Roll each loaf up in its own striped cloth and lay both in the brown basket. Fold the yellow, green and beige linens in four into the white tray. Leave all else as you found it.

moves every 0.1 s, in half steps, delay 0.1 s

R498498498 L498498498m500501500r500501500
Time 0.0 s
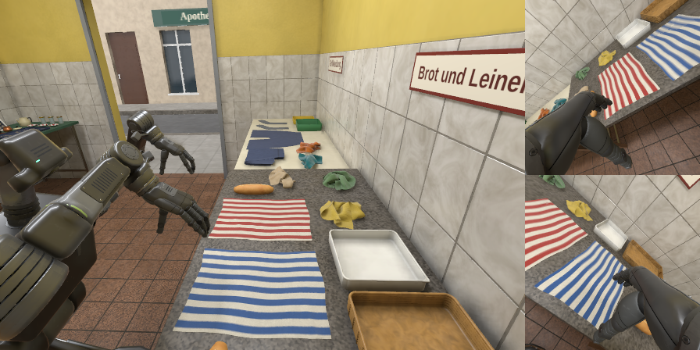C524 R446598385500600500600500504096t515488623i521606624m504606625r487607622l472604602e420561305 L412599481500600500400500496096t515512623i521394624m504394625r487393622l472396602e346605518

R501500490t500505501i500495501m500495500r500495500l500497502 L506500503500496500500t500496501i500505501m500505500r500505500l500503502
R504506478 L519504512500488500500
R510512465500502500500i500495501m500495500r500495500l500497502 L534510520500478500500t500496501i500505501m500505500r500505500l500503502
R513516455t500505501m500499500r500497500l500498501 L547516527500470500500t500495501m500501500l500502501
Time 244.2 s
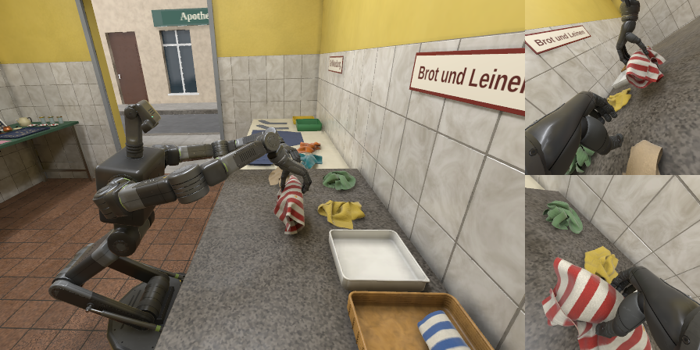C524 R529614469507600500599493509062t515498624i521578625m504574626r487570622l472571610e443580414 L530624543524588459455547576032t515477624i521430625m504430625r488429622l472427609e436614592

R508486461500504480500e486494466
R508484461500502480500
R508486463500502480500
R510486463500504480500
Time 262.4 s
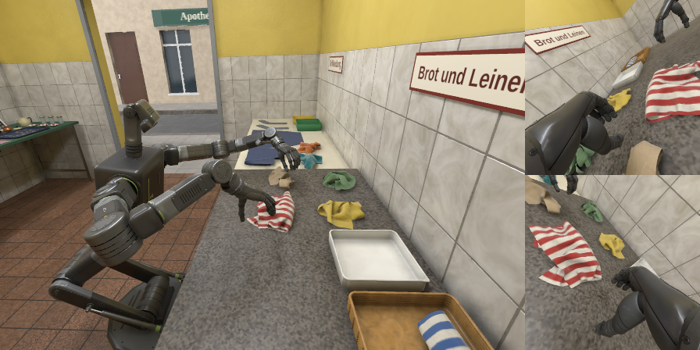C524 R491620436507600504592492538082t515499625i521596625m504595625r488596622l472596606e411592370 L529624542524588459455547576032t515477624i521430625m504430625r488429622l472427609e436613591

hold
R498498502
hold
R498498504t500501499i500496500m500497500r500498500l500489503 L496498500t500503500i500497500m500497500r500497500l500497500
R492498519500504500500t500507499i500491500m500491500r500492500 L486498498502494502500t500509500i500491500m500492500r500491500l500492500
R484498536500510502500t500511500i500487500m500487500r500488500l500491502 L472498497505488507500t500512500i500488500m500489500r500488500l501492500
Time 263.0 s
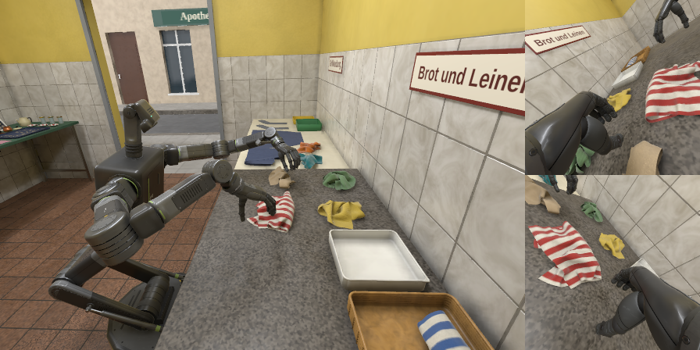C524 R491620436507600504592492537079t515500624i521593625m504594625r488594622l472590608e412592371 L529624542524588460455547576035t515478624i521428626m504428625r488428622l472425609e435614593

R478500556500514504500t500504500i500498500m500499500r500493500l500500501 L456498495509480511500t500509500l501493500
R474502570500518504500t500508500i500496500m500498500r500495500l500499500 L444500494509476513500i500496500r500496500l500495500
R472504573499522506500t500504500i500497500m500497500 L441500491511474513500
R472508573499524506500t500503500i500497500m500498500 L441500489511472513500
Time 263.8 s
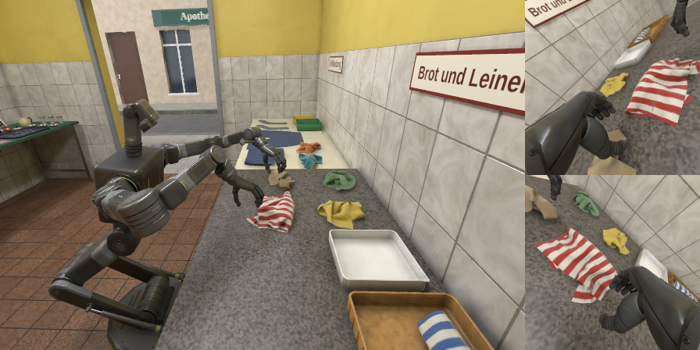C524 R481624463501600501600499508053t515514624i521581625m504583625r488583622l473585609e428582388 L508625539518596480423526559055t515488624i521418626m504418625r488417622l472415609e422607610

R483522542499526506500 L443498488510474515500
R486528533499526508500 L443500490510474515500
R492530521499528508500i500501500 L443502488510472515500
R494534513499526506500 L445500490511472513500
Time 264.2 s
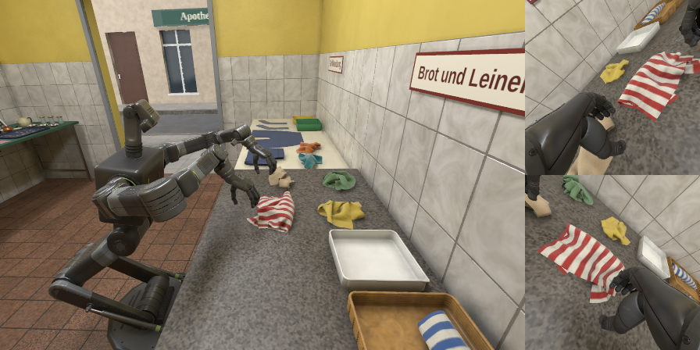C524 R478630472496600501599504488055t515512624i521582625m504582625r488583622l473585609e435581398 L495626538510599491411513543056t515488624i521418626m504418625r488417622l472415609e421603611

R497542506500516504500 L449498490509474511500
R498550502 L455500491509478511500
R496546498 L465500492507482511500
R498534498 L473498493505488509500
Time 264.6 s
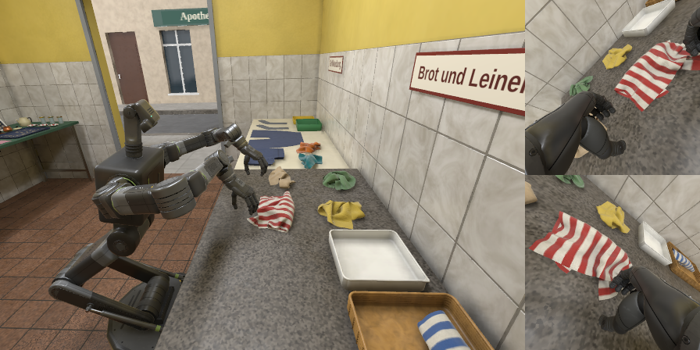C524 R477640473493600501597507478056t515511624i521582625m504582625r488583622l473585609e438585400 L485627536503600498404503527056t515488624i521418626m504418625r488417622l472415609e422600610

R498516500
hold
R498498500 L498498500500500500500
hold
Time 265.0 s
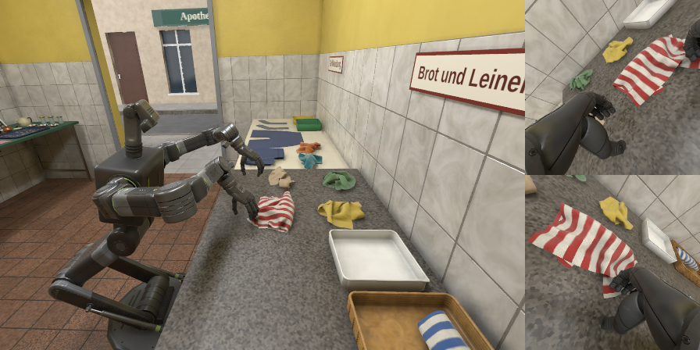C524 R477643473493600501597507478056t515511624i521582625m504582625r488583622l473585609e439586400 L483626536500600500403500523056t515488624i521418626m504418625r488417622l472415609e422599609

hold
hold
R498498498
R498498496
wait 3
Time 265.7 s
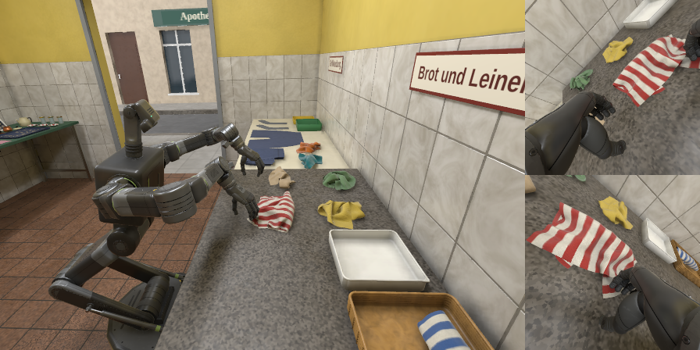C524 R477643473493600501597507478056t515511624i521582625m504582625r488583622l473585609e438586400 L483626536500600500403500523056t515488624i521418626m504418625r488417622l472415609e422599609

R498508500500502500500
R498518500502502500500
R498514500
hold
L496498500
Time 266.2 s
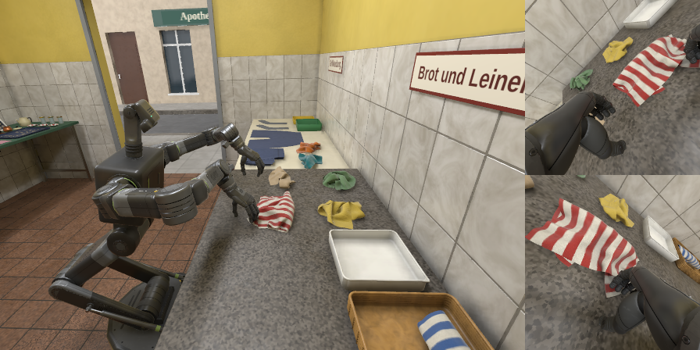C524 R477646473493600502597507478056t515511624i521582625m504582625r488583622l473585609e439588400 L483627536500600500403500523056t515488624i521418626m504418625r488417622l472415609e422599609

hold
hold
R498500500
R498502500
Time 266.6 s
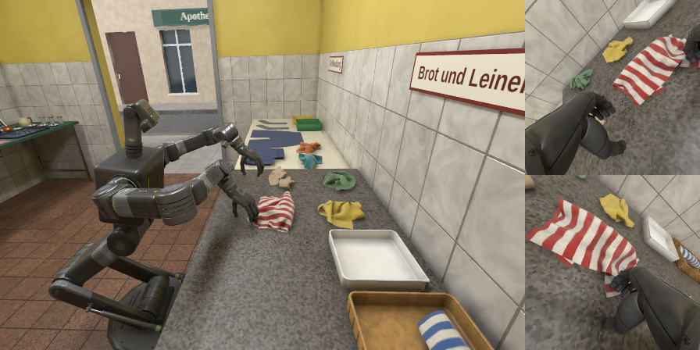C524 R477646473493600502597507478056t515511624i521582625m504582625r488583622l473585609e439588400 L482627536500600500403500523056t515488624i521418626m504418625r488417622l472415609e422599609

R498504500
R498502500
R496504500
hold
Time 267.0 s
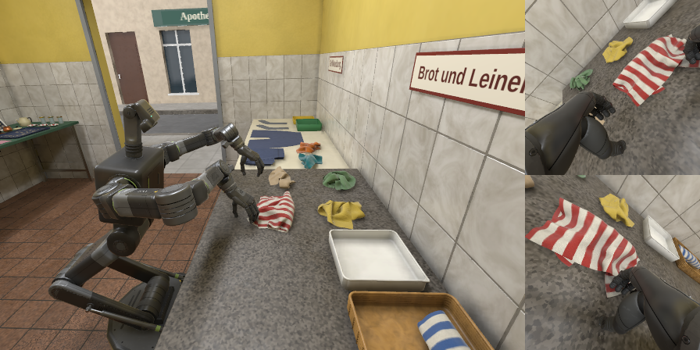C524 R477647473494600502597507478056t515511624i521582625m504582625r488583622l473585609e439588400 L482627536500600500403500523056t515488624i521418626m504418625r488417622l472415609e422599609

hold
hold
R496502498500498502500m500500501
R495502493500492502500
R491502487500486502500
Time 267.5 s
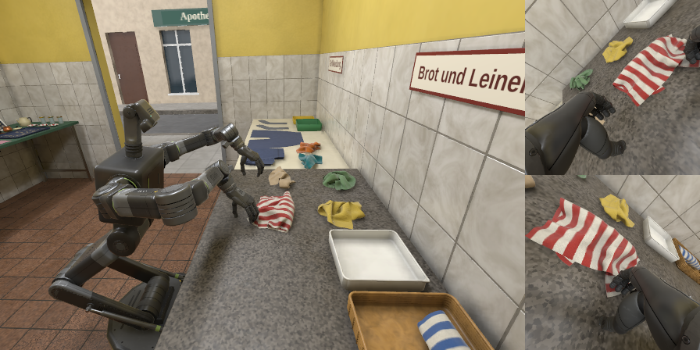C524 R477647472494600502598506480056t515511624i521582625m504582625r488583622l473585609e439588399 L482627536500600500403500523056t515488624i521418626m504418625r488417622l472415609e422599609

R490502481500482502500m499500501
R488502477500478502500
R488502477500478500500
R490502477500478500500
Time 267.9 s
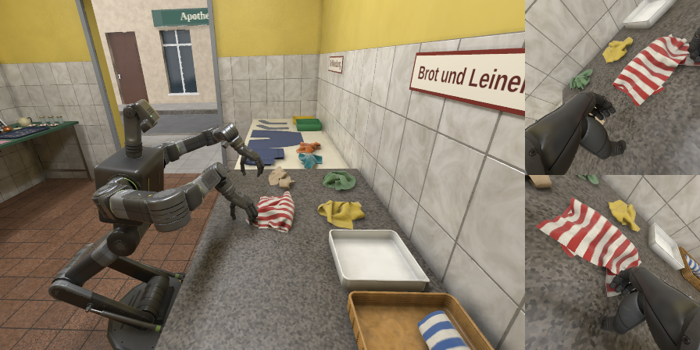C524 R475647468494600500600506495055t515511624i521582625m504582625r488583622l473585609e434589392 L482627536500600500403500523056t515488624i521418626m504418625r488417622l472415609e422599609

R490502479500476502500m500501501
R490502479500476502500m500502501
R490502477500478502500
R490504477500478502500
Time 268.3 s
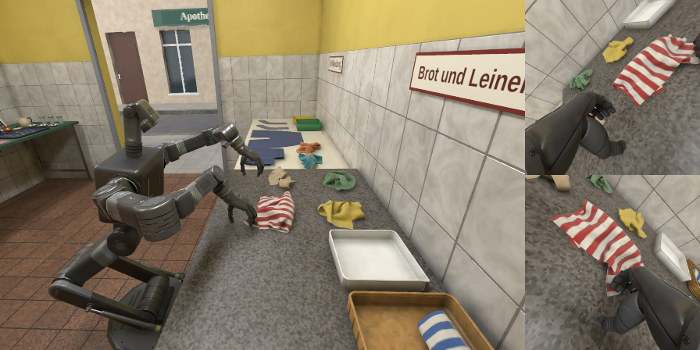C524 R474647464494600499599506512056t515511624i521582625m504582626r488583622l473585609e429591386 L482627536500600500403500523056t515488624i521418626m504418625r488417622l472415609e422599609

R490504479500476502500
R490504479500476502500m500501500
R490502479500478502500
R492502479500478502500
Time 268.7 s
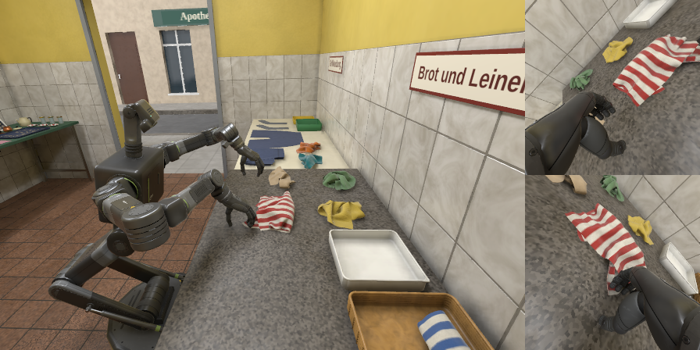C524 R473647460494600498596506528056t515511624i521582625m504584625r488583622l473585609e424593380 L482627536500600500403500523056t515488624i521418626m504418625r488417622l472415609e422599609

R492502479500478502500m500499500
R492502479500478502500
R492502479500476502500
R492502479500476502500m499498500
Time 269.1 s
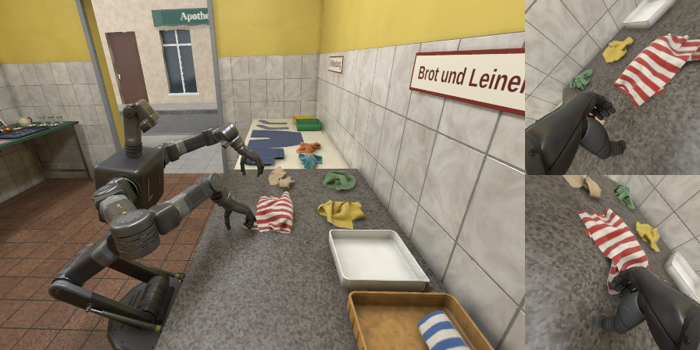C524 R472647456494600497590507544056t515511624i521582625m504584625r488583622l473585609e419595375 L482627536500600500403500523056t515488624i521418626m504418625r488417622l472415609e422599609

R492502479500478502500
R494502479500478502500
R494502479500476502500
R494502481500478500500m500499501
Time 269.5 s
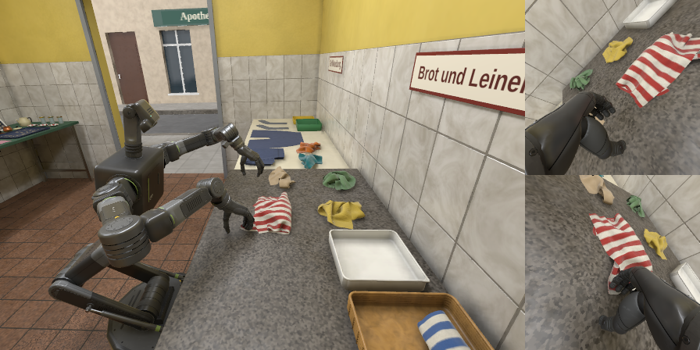C524 R471647452494600496581507559056t515511624i521582625m503583625r488583622l473585609e415597372 L482627536500600500403500523056t515488624i521418626m504418625r488417622l472415609e422599609

R494502481500480500500
R496502485500482502500
R495504487498488502500m501499500
R497504492498492502500
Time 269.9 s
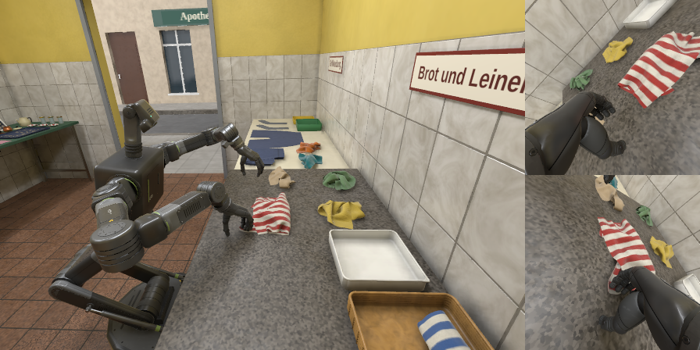C524 R471647449495600495573507568056t515511624i521582625m504582625r488583622l473585609e412598370 L482627536500600500403500523056t515488624i521418626m504418625r488417622l472415609e422599609

hold
hold
hold
L494498481500498500500e509492491
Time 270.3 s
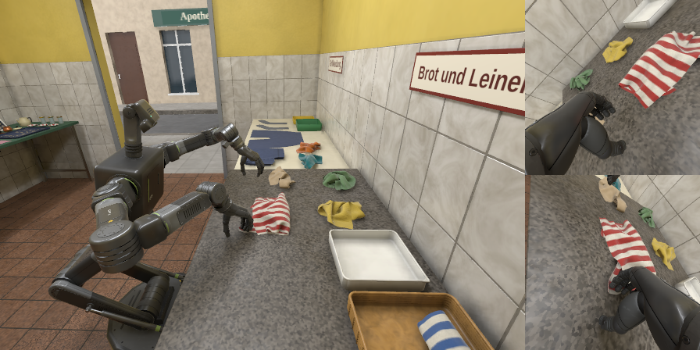C524 R471647449495600495572507569056t515511624i521582625m504582625r488583622l473585609e412598369 L482627536500600500403500523056t515488624i521418626m504418625r488417622l472415609e422599609

L490498461500496502500e523486474
L486500440502496502500e535486460
L484500428502494502500e542486448
L482502424500492502500e543486442
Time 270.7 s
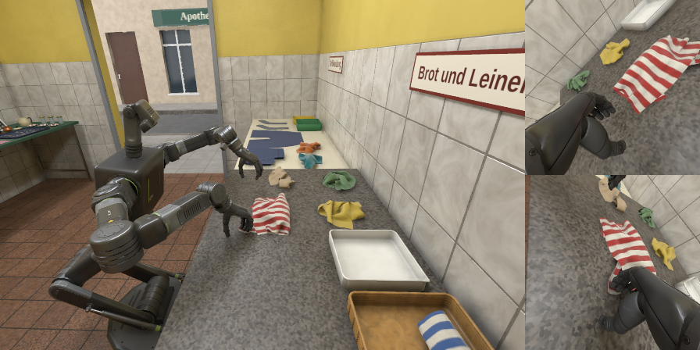C524 R471647449495600495572507569056t515511624i521582625m504582625r488583622l473585609e412598369 L480627524499600500402499520056t515488624i521418626m504418625r488417622l472415609e429596601

Rm499500501 L482504424500492502500
L482506422500492504500
L480510423502490504500
L484520428502488504500
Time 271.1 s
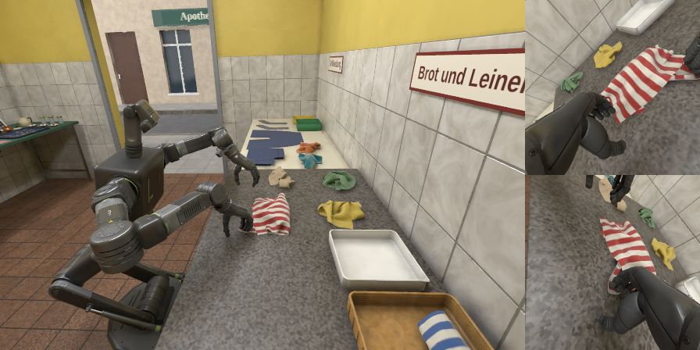C524 R471647449495600495572507569056t515511624i521582625m504582625r488583622l473585609e412598369 L477629508496600500401496513056t515488624i521418626m504418625r488417622l472415609e438594587

L485530436502486504500
L490544461500488504500
L496552485500494502500e508520485
L498548500500498502500
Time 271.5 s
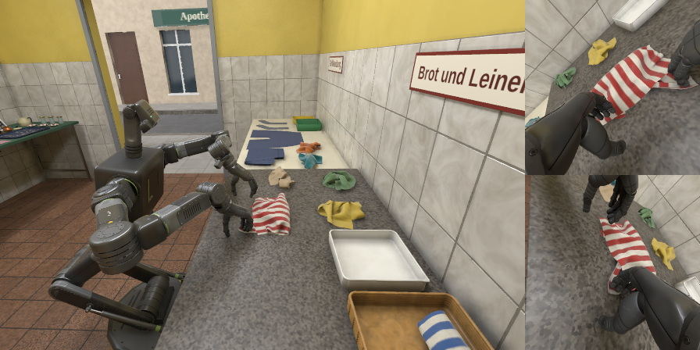C524 R471647449496600495572507569056t515511624i521582625m504582625r488583622l473585609e412598369 L475638498493600501400493505056t515488624i521418626m504418625r488417622l472415609e442597578

L498534504
Rm500501500 L498518502
L498504502
hold
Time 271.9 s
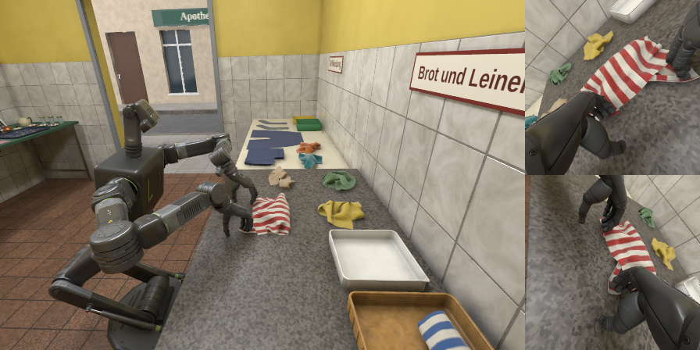C524 R471647449495600495572507569056t515511624i521582625m504582625r488583622l473585609e412598369 L475643498493600501400493505056t515488624i521418626m504418625r488417622l472415609e442599578

hold
hold
Rm501501501
L500498504
L501498506
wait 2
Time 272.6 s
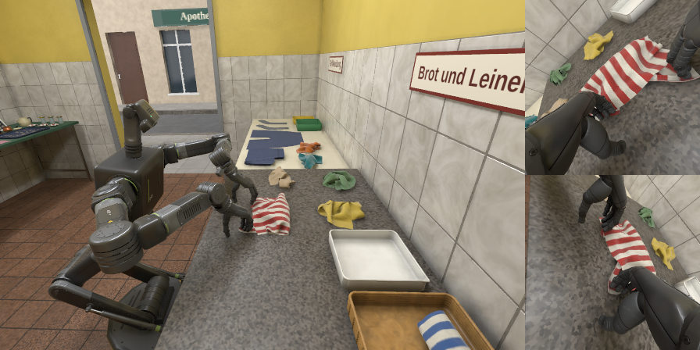C524 R471647449495600495572507569056t515511624i521582625m504582625r488583622l473585609e412598369 L475643499493600501400493505056t515488624i521418626m504418625r488417622l472415609e442599578

hold
L496510500
L494520499498500500500
Rm500502501 L494518499
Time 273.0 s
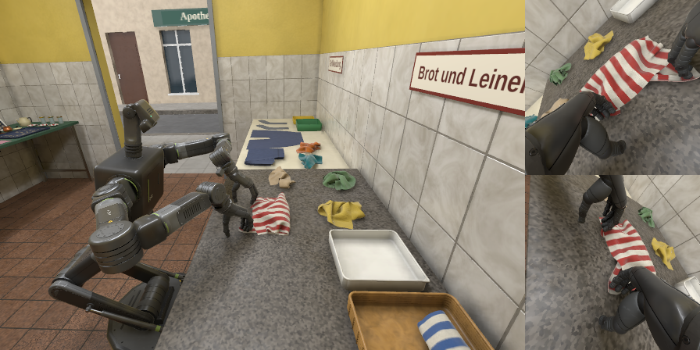C524 R471647449495600495572507569056t515511624i521582625m504582625r488583622l473585609e412598369 L475644499493600501400493505056t515488624i521418626m504418625r488417622l472415609e442601578

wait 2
Ri499500500
hold
Ri500500501 L498498502
Ri501500500 L498500502
Rm499502501 L498502502
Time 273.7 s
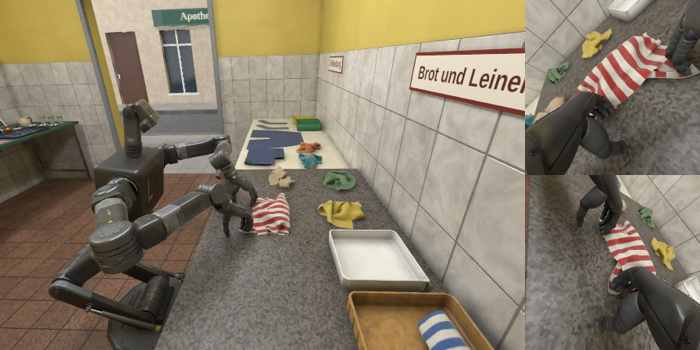C524 R471647449495600495572507569056t515511624i521582626m504582625r488583622l473585609e412598369 L474646498493600500400493505056t515488624i521418626m504418625r488417622l472415609e442601579

L498504502
L498504502
hold
hold
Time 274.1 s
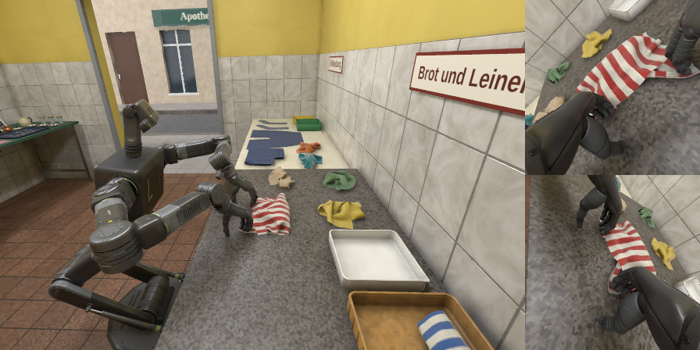C524 R470647449495600495572507569056t515511624i521582625m503582625r488583622l473585609e412598369 L474647498493600500400493505055t515488624i521418625m504418625r488417622l472415609e442602579

L497504506500504500500
Rm500502500 L495504511500508500500
L492502519502514502500
L491502527502520502500
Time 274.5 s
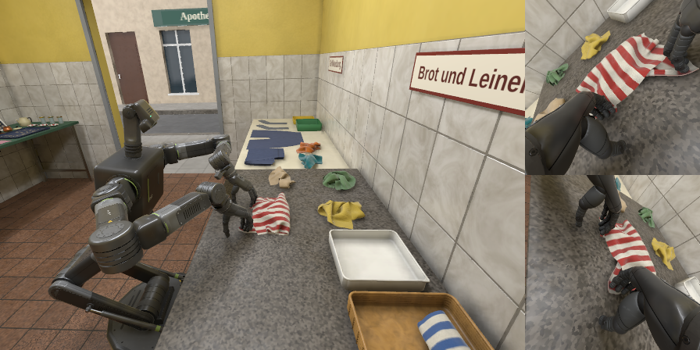C524 R470647449495600495572507569056t515511624i521582625m504583625r488583622l473585609e412598369 L474647500494600500401494511056t515488624i521418625m504418625r488417622l472415609e441602581

Rm501502501 L491502531500524502500
L491502531500524502500
Ri499500500 L491502531502524502500
L493502531502524502500
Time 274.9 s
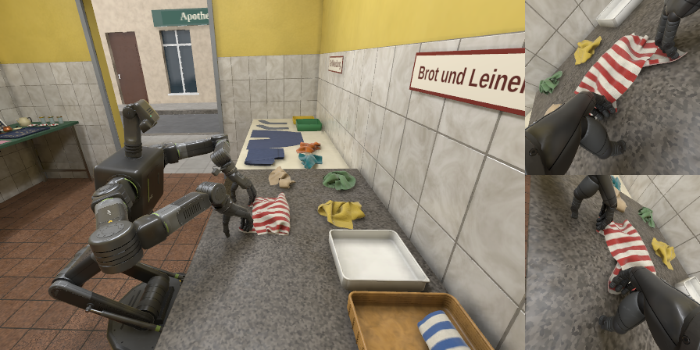C524 R471647449495600495572507569056t515511624i521582625m504583625r488583622l473585609e412598369 L472647506494600502404494528056t515488624i521417625m504418625r488417622l472415609e437603590

L495502532502524502500
Rm500501501 L495502532500526500500
L495502532500526500500
L497502532502524502500
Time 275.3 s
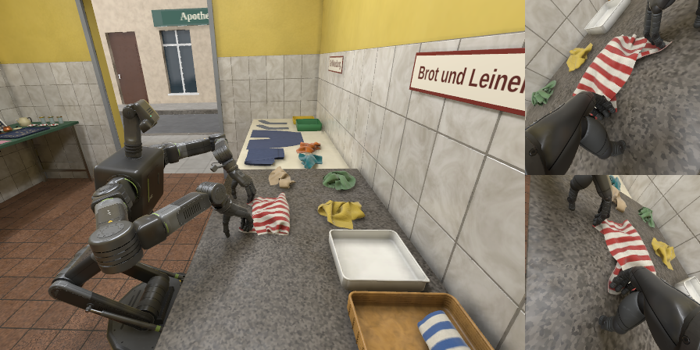C524 R471647449495600495572507569056t515511624i520582625m504582625r488583622l473585609e412598369 L471647512495600503411494545056t515488624i521417625m504418625r488417622l472415609e432605598

L497502530502524502500
Ri501500500 L497502530500524502500
L498502532500524500500
L498502532500524500500
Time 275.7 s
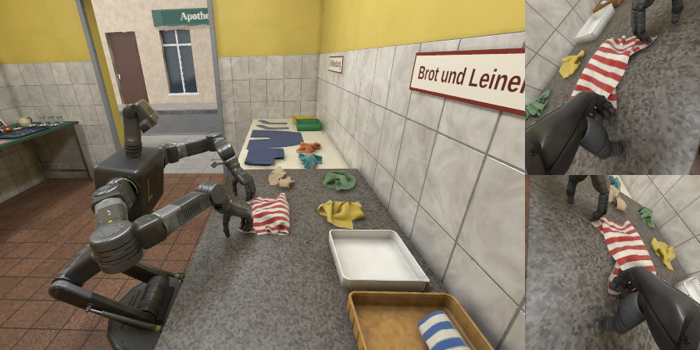C524 R471647449495600495572507569056t515511624i521582625m504582625r488583622l473585609e412598369 L471647518495600504420494560056t515488624i521417625m504418625r488417622l472415609e427606604

L499502530502524502500i500501499
Rm500502501 L499502528502522502500i500502499
L500502522500518500500
L498502516500514500500i500501500
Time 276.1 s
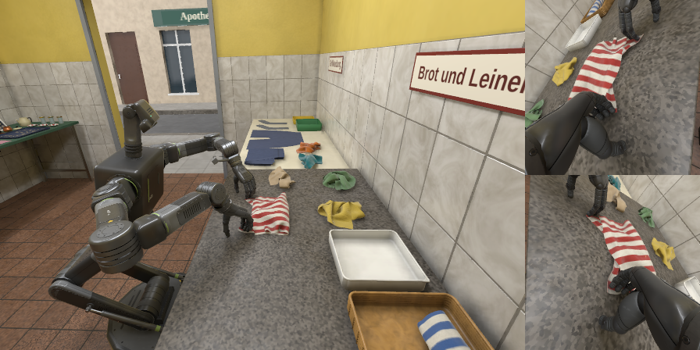C524 R471647449495600495572507569056t515511624i521582625m504582625r488583622l473585609e412598369 L471647523496600505430494572056t515489624i521418625m504418625r488417622l472415609e423607609

L499502512502508500500i500501501
hold
hold
L500502504500500502500
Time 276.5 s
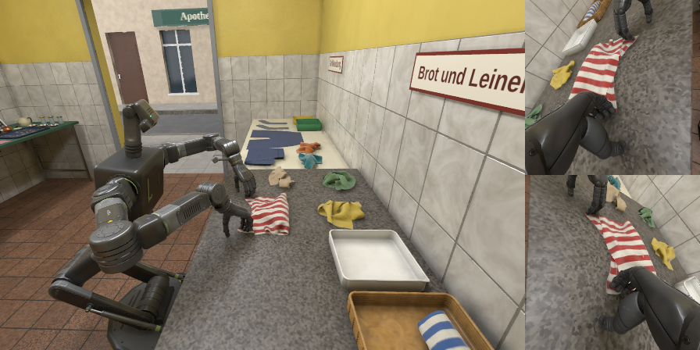C524 R471647449495600495572507569056t515511624i521582625m504583625r488583622l473585609e412598369 L471647524496600505433494574056t515489624i521418625m504418625r488417622l472415609e422608609

hold
Li499501500
hold
R501504494500502502500
R504502484500506502500 L498504502502500500500
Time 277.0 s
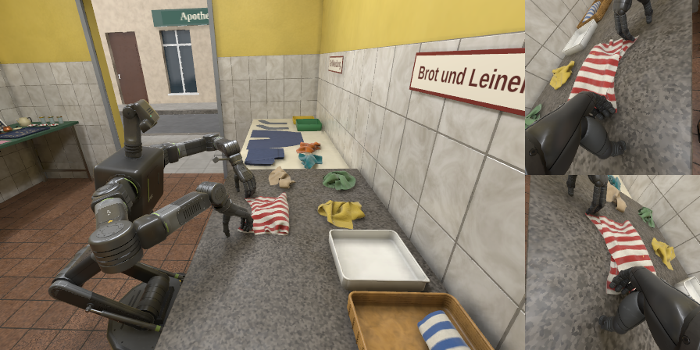C524 R471647449495600495572507569056t515511624i521582625m504582625r488583622l473585609e411598369 L471647524496600505433494574056t515489624i521418625m504418625r488417622l472415609e422608610

R507502477500510502500m499502501
R509504475498510502500m499501501
R506504481498506502500
Rm499500500 Li501500500
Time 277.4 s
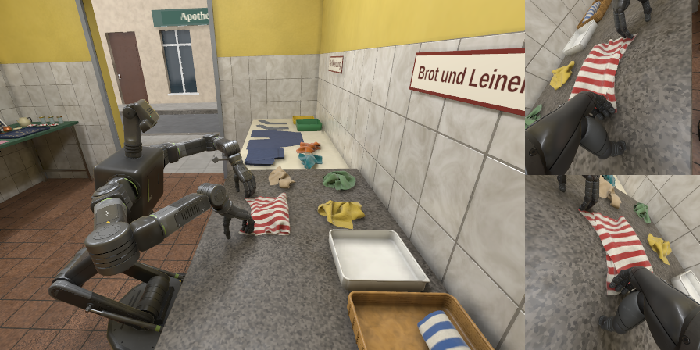C524 R472647445495600496576507565056t515511624i521582625m504584626r488583622l473585609e410599368 L471647524496600505433494574056t515489624i520418625m504418625r488417622l472415609e422608610

hold
Rm500499500
L498502502
hold
R498498498 L498494500i500500501
R498492500500502502500i499500500 L500486496500496500500
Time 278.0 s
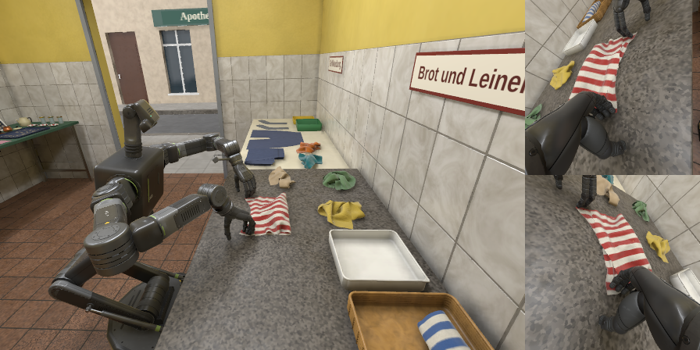C524 R473647444495600496576507565056t515511624i521582625m504583625r488583622l473585609e410599368 L472647525496600505433494574056t515489624i521418625m504418625r488417622l472415609e422608610

R502486502502502500500m500498500 L505480492498492498500
R503480506502502496500 L507478489496488498500
R507480511503504494500 L510482485496486498500i500500499
R511484513505506494500 L512488481496486496500
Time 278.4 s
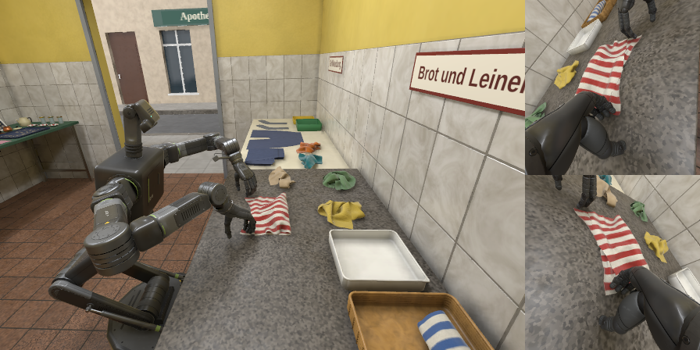C524 R473644445496600497577505564056t515511624i520582625m504582625r488583622l473585609e410598368 L473643522497600503429496570056t515489624i521418626m504418625r488417622l472415609e424606608

R513490511504504496500i501500500m500501500 L514494483496488496500
R509494509502502496500 L509496487496492498500
R503496506 L505498494498496498500
hold
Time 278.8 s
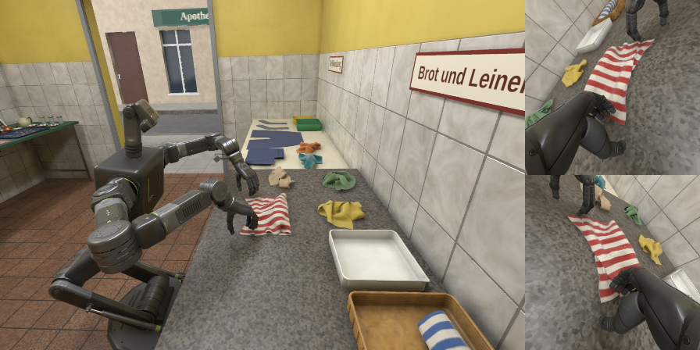C524 R476642447499600499579501562056t515511624i521582625m504583625r488583622l473585609e411598369 L476642519499600500423499564056t515489624i521418625m504418625r488417622l472415609e426606606

hold
hold
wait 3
R498500502
hold
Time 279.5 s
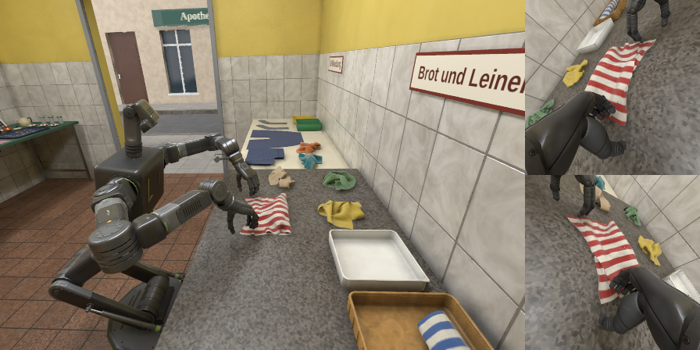C524 R476642447499600500579501562056t515511624i521582625m504583625r488583622l473585609e411598369 L476642519499600501423499564056t515489624i521418625m504418625r488417622l472415609e426606606

hold
hold
R501504512498500498500t500505500i500495500m500495500r500496500l500495500 L501506492502500498500t500495500i500505500m500504500r500504500l500503500
R506512521495500493500r500495500 L502516482505500494500i500503500m500501500r500505500l500505500
